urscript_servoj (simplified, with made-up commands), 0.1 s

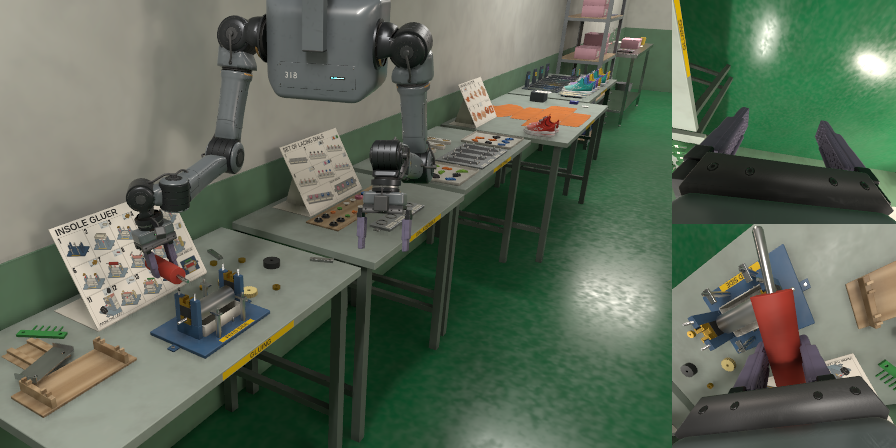R joints 14 2 -1 78 60 -103 61, 455 -288 190, -8 16 -98, 86 -49 -15, 43. L joints -11 6 0 126 1 -95 -1, 417 279 327, 34 8 -94, 2 100 9, 94. Torso joints 714. Base. Camera 1680 535 908, -89 -26 -38, -29 96 2
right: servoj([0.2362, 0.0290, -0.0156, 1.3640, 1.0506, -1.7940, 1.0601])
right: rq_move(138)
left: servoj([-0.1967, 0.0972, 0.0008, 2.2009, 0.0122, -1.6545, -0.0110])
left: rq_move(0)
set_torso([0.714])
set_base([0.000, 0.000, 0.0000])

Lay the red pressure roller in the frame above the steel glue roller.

right: servoj([0.1488, 0.0276, -0.0663, 1.4928, 0.9197, -1.7841, 0.8584])
right: rq_move(173)
left: servoj([-0.1965, 0.0989, -0.0008, 2.2004, 0.0121, -1.6534, -0.0088])
set_base([0.000, 0.000, -0.0001])
